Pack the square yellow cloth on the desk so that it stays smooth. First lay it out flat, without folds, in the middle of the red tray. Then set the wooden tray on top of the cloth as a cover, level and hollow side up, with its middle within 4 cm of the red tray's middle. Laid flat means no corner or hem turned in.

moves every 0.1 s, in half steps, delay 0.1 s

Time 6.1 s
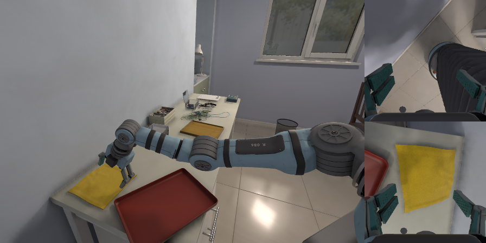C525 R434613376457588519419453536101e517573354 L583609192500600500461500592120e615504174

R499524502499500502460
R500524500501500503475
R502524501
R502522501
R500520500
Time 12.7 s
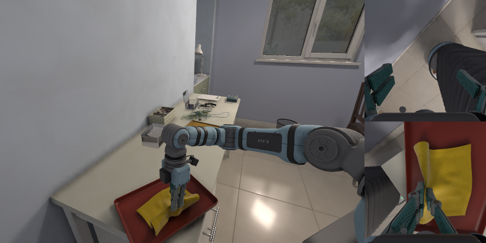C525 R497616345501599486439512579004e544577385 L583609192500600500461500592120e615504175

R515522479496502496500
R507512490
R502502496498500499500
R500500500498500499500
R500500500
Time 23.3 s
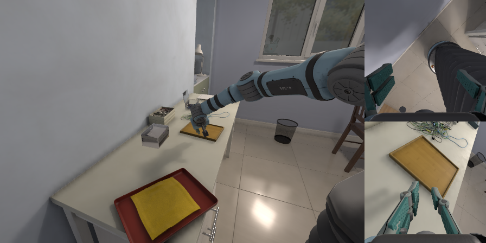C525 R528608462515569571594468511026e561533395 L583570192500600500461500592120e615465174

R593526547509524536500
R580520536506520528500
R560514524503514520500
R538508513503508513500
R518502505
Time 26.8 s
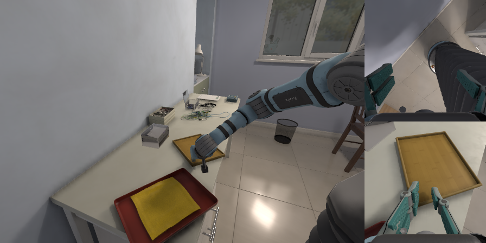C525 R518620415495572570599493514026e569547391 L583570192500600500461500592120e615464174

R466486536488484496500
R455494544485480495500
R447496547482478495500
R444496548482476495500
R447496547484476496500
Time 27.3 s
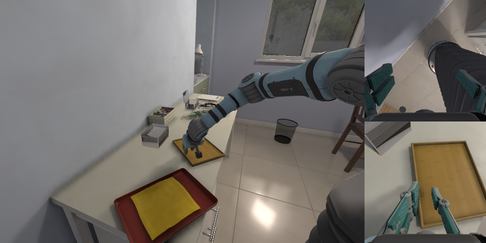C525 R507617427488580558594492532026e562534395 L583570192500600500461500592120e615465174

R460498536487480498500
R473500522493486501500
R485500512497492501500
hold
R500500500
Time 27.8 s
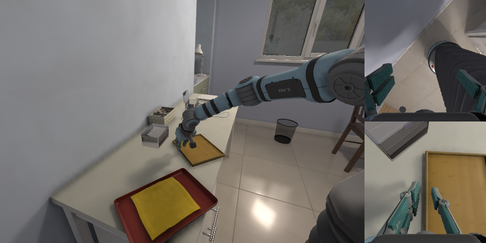C525 R499617434483586549589493544026e559536393 L583570192500600500461500592120e615465174

hold
R502502501
R503512508
R503524513500502500500
R503526508
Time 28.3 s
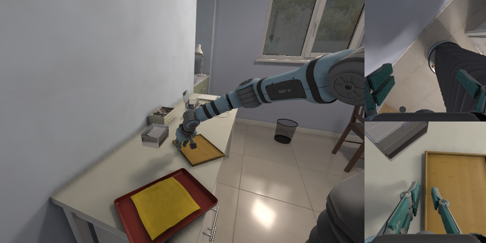C525 R499619435482586549589493544026e559538392 L583570192500600500461500592120e615464174

R501524503
R500522500
R501520498
R501512498
hold
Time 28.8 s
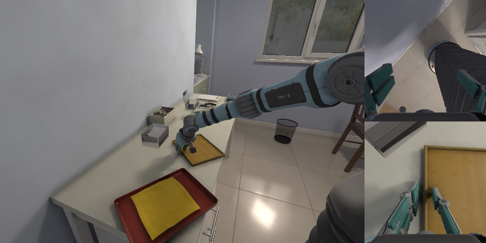C525 R499624436483585549590493544026e558546388 L583570192500600500461500592120e615465174

R500506500
hold
hold
R500506500500500500474
hold
hold
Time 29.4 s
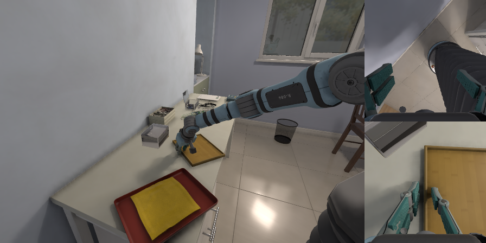C525 R499624436482585549590494544022e558546388 L583570192500600500461500592120e615464174

hold
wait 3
R500502500499498497500
hold
hold
L500498500
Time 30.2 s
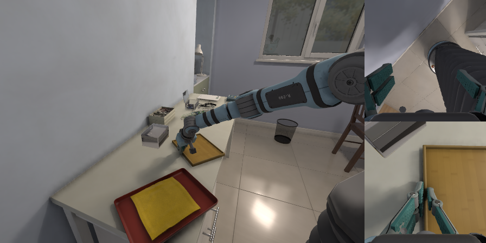C525 R499625436482585549590494543007e558546388 L583570192500600500461500592120e615464174

R500492500e499492497 L500488500e501490498
R500476500e499474497 L499474502e498472499
R500458500e500458500 L499458502e499458502
R503448499e502450505 L501452498e504454502
R503448499e502450505 L502454496e504456500
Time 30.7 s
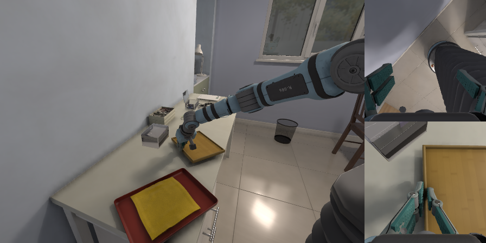C525 R499619436482586548590494544007e558541388 L583563192500600500461500592120e616459175

R503458499e499462497 L502464496e496462498
R501474498e497478492 L501478498e491472495
hold
hold
hold
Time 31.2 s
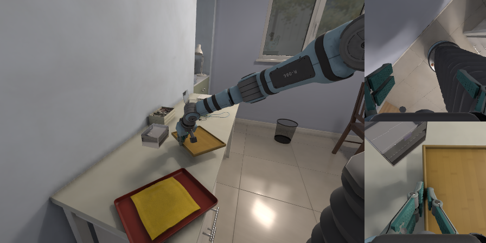C525 R499611436482586548590494544007e558532388 L583556192500600500461500592120e615450174

hold
hold
R503496495502498496500
R501498489502496496500
R500498482503490499500
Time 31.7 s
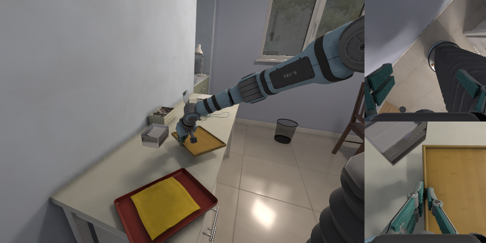C525 R500611435482586549589493545007e559532388 L583556192500600500461500592120e615451174

R500498473503486499500
R501498462501482498500
R501498453499476497500
R502500443499472497500
R503500437499468497500
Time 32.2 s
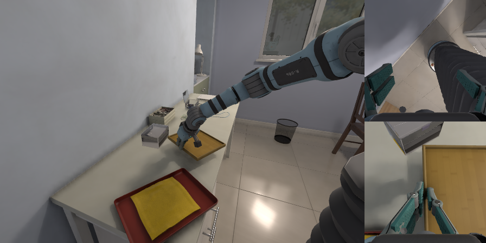C525 R499611426474585546580492560007e563529392 L583556192500600500461500592120e615451174

R502500429499464497500
R502502429499466497500
R503502428501466498500
R501500427501464498500
R502500429499464497500
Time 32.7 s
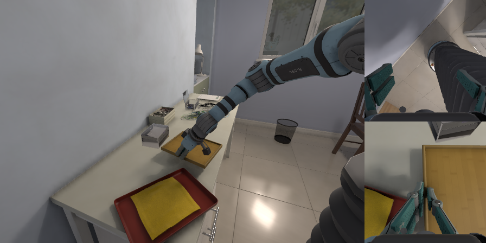C525 R500612406460584536556491582007e567524395 L583556192500600500461500592120e615451174

R502502429499464497500
R501502427501464498500
R501500427501464498500
R501500427501464498500
R500502428501464498500
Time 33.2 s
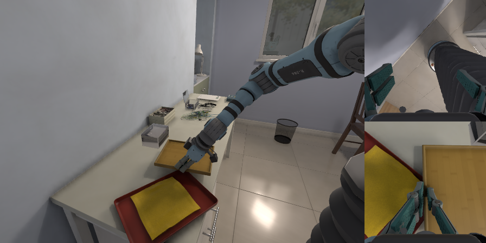C525 R500613387451585521524490596007e570526395 L583556192500600500461500592120e615451174

R500500428500464500500
R503500428500464500500
R502500429501464498500
R502500429501464498500
R501500427500466500500
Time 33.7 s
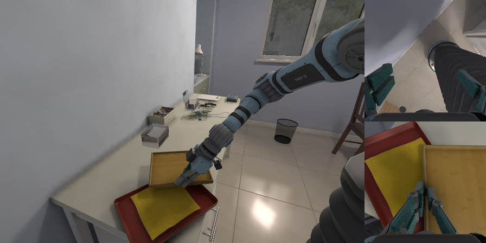C525 R500613367447585504490489599007e574533392 L583556192500600500461500592120e615451174

R502500429500466500500
R501500431500466500500
R503500432502466501500
R503498441503470499500
R501498449501474498500
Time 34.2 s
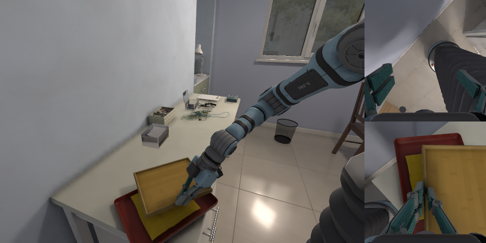C525 R501614348449585488458488590007e577542386 L583556192500600500461500592120e615451174

R501500458500480500500
R501500467499484502500
R502498479500490500500
R502496487502494501500
hold
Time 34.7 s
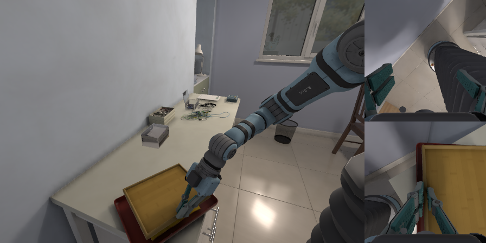C525 R501614339452585479445489583007e578548381 L583556192500600500461500592120e615451174

hold
R500500500
R500500500501500503500
R500498500
hold
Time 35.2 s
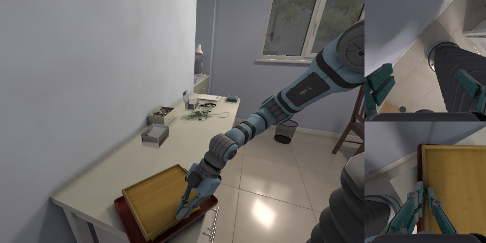C525 R501614338452585479444488582007e578548381 L583556192500600500461500592120e615451174

R500500500
R498512504494500495500
R496522507485502490500
R495516511490502493500
R492508512
R495508509505502503500
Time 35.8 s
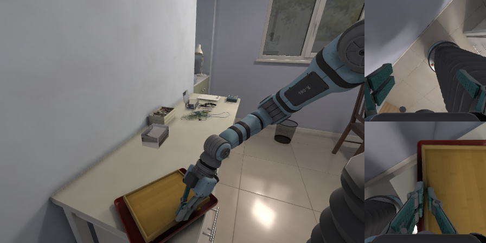C525 R500618340456586472444498583007e576548381 L583556192500600500461500592120e615451174

R501512503506502505500
R503516499508500506500
R502516496508500506500
R501508498 L500500500
R500500500502500501500
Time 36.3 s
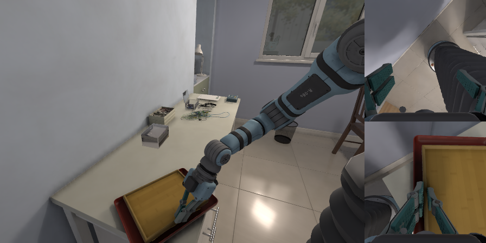C525 R500622340453585477445492583007e578552377 L583556192500600500461500592120e615451174

hold
hold
R499500502500500500514
R498500504500500500508
R498498504
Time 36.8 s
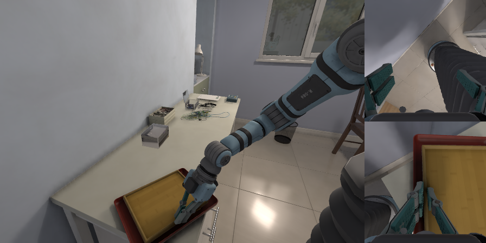C525 R499622340454585477445493583007e578552377 L583556192500600500461500592120e615451174

hold
R499490502
R502480501
R500470500
R496458498
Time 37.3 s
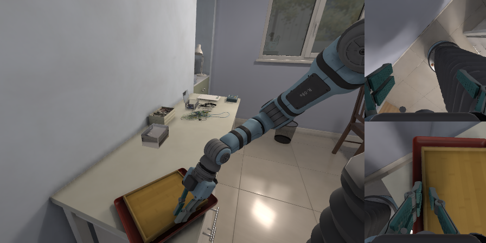C525 R499620341453585477445492583015e577550379 L583556192500600500461500592120e615451174

R491440495
R483424494
R479418492
R480418490
R484438492
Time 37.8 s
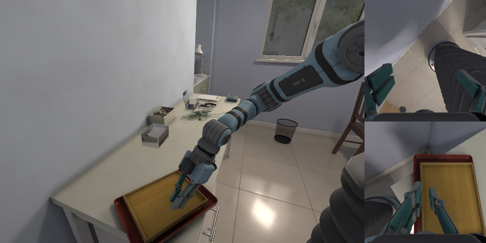C525 R496602340453585478445492583015e569537388 L583556192500600500461500592120e615451174

R489460495
R495480497
R498494499
hold
hold
